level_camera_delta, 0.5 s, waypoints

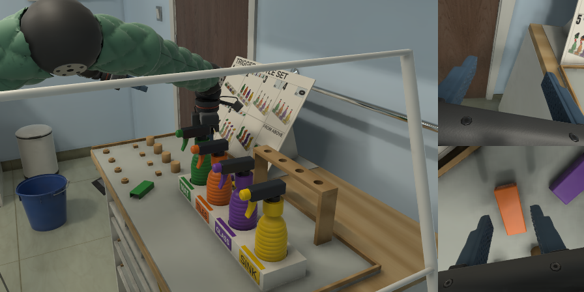R -32 442 1051, 0 100 0, 16 0 -99, 46. L -283 350 1449, 89 40 21, 24 -1 -97, 78. Base. Camera 498, 0 38 93, 100 0 0

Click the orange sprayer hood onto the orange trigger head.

R496528499500500500500 L500500500 B500500500
